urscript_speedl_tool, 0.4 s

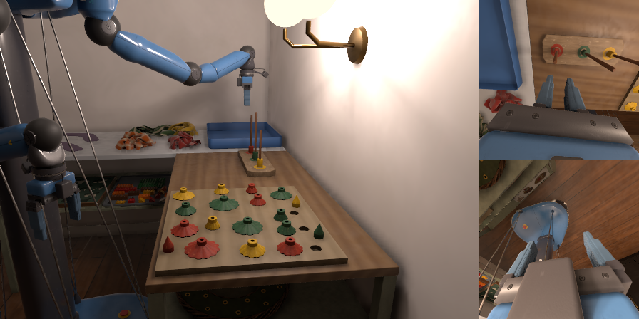R -439 386 722, 0 100 0, -31 0 -95, 94. L 36 196 1587, 1 100 0, 0 0 -100, 24. Base. Camera 1276, 0 29 96, 100 -1 0

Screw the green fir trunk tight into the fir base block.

speedl(in_tool([0.000, 0.000, 0.000, 0.00, 0.00, 0.00]), a=5) # right
rq_move(0) # right
speedl(in_tool([0.010, 0.125, 0.147, 0.00, 0.04, 0.22]), a=5) # left
rq_move(189) # left
set_base([0.000, 0.000, 0.000])
